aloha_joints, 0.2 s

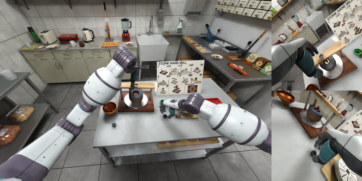R joints 38 60 -48 121 45 -56 24, 551 -218 51, -1 0 -100, 86 51 -1, 36, tips 21 30 153, 34 86 155, 9 87 155. L joints 54 18 -38 115 21 -106 41, 661 22 251, -1 0 -100, -100 6 1, 74, tips 21 -10 153, 34 -104 155, 9 -105 155. Torso joints 554. Base. Head 1 44. Camera 131 1 688, 72 1 -69, 1 -100 0
[0.939, 0.318, -0.658, 2.002, 0.373, -1.858, 0.723, 0.62, 0.021, -0.010, 0.153, 0.034, -0.104, 0.155, 0.009, -0.105, 0.155, 0.655, 1.051, -0.843, 2.114, 0.786, -0.969, 0.416, 0.30, 0.021, 0.030, 0.153, 0.034, 0.086, 0.155, 0.009, 0.087, 0.155, 0.554, 0.000, 0.000, 0.000, 0.009, 0.767]

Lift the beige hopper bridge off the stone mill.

[0.965, 0.274, -0.682, 1.898, 0.316, -1.815, 0.745, 0.62, 0.021, -0.010, 0.153, 0.034, -0.105, 0.155, 0.009, -0.105, 0.155, 0.655, 1.051, -0.843, 2.115, 0.786, -0.969, 0.417, 0.30, 0.021, 0.030, 0.153, 0.034, 0.087, 0.155, 0.009, 0.086, 0.155, 0.553, 0.000, 0.000, 0.000, 0.009, 0.766]
